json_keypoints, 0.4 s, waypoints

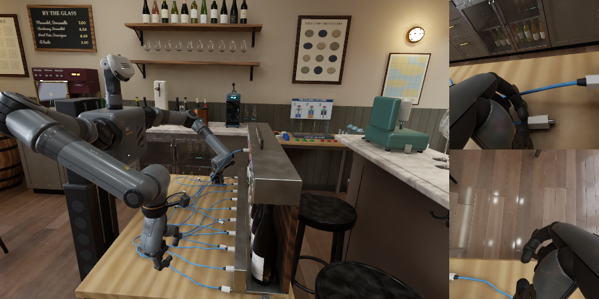R 426 -460 178, 34 50 -80, -41 -69 -60, 11, tips 17 27 107, 26 66 109, 6 43 75, -13 41 67. L 485 366 -1, 25 6 -97, 56 -82 9, 0, tips 17 -35 107, 24 -53 108, 6 -44 72, -13 -40 65. Base. Camera 601 -997 636, -7 96 -28, 100 8 2
{"right": {"points": [385.6, -519.5, 273.9, 432.6, -449.2, 187.4, 419.8, -470.7, 168.6], "thumb": [17.2, 26.6, 107.4], "index": [25.7, 65.5, 108.9], "middle": [5.6, 43.4, 75.0], "ring": [-13.1, 40.5, 66.6]}, "left": {"points": [455.5, 359.5, 114.8, 490.8, 358.1, -0.3, 479.7, 374.6, -2.2], "thumb": [16.8, -35.1, 106.8], "index": [24.5, -53.0, 107.9], "middle": [5.6, -44.0, 72.3], "ring": [-13.1, -40.0, 64.8]}, "base": [0.0, 0.0, 0.000]}

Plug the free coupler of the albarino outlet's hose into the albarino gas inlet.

{"right": {"points": [384.8, -519.6, 273.9, 432.0, -449.2, 187.5, 419.1, -470.8, 168.6], "thumb": [17.2, 26.7, 107.4], "index": [25.4, 65.6, 108.4], "middle": [5.6, 43.2, 74.6], "ring": [-13.5, 40.5, 65.9]}, "left": {"points": [384.7, 357.9, 146.2, 420.5, 356.7, 31.2, 408.9, 373.3, 29.2], "thumb": [18.5, -41.1, 104.1], "index": [24.5, -46.6, 105.2], "middle": [5.6, -44.0, 67.6], "ring": [-13.2, -40.2, 60.1]}}
